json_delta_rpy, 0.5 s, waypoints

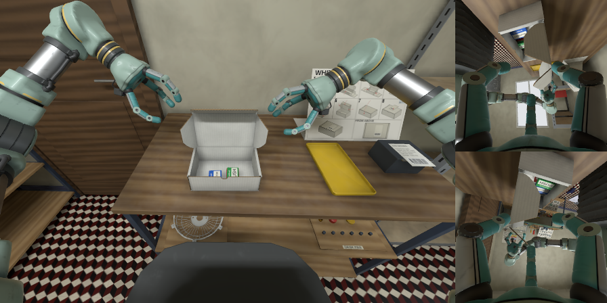R 541 -146 222, -9 79 -61, -96 10 27, 78, tips 0 -47 147, 41 24 146, -40 23 146. L 541 174 255, -10 -66 -74, 95 15 -26, 77, tips 0 47 147, 40 -24 147, -40 -23 147. Base. Head 1 42. Camera 110 1 473, 74 1 -67, 1 -100 0

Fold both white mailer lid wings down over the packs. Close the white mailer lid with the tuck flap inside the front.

{"right": {"position": {"x": 42.2, "y": 33.8, "z": 8.6}, "rotation": {"roll": 4.4, "pitch": 2.1, "yaw": 4.9}, "thumb": {"thumb_x": 0.0, "thumb_y": -0.2, "thumb_z": 0.0}, "index": {"index_x": -0.4, "index_y": -0.1, "index_z": 0.0}, "middle": {"middle_x": -0.3, "middle_y": 0.2, "middle_z": 0.0}}, "left": {"position": {"x": 46.9, "y": -24.9, "z": -20.9}, "rotation": {"roll": -14.7, "pitch": 1.2, "yaw": -4.9}, "grip": 0.55, "thumb": {"thumb_x": 0.0, "thumb_y": 0.3, "thumb_z": 0.0}, "index": {"index_x": 0.3, "index_y": -0.3, "index_z": 0.0}, "middle": {"middle_x": -0.3, "middle_y": -0.1, "middle_z": 0.0}}, "base": {"forward": 0.0, "left": 0.1, "turn_left": 0.0}}
